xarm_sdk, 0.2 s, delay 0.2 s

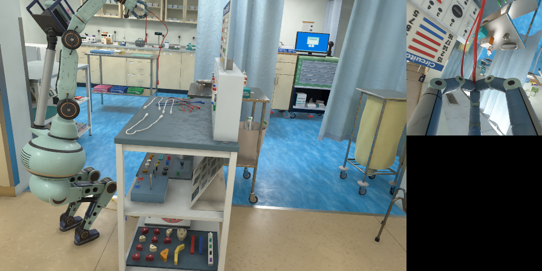R 452 -135 1394, 82 -37 -43, 44 90 6, 1, tips 0 -7 132, 8 5 132, -7 5 132. Base. Camera -811 -1680 1336, 73 60 -33, 66 -75 7
arm.set_servo_cartesian([451.9, -134.9, 1394.0, 171.4, 64.1, 146.2])
arm.set_gripper_position(5)
arm.move_thumb(0.0, -7.4, 132.2)
arm.move_index(7.9, 5.0, 131.5)
arm.move_middle(-6.6, 5.5, 132.0)
base.move(0.0, 0.0, 0.0)

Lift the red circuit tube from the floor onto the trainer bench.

arm.set_servo_cartesian([429.4, -244.9, 1404.6, 187.5, 68.8, 146.3])
arm.set_gripper_position(0)
arm.move_thumb(0.0, 0.5, 126.9)
arm.move_index(-1.7, -1.2, 123.6)
arm.move_middle(3.5, -1.8, 123.1)
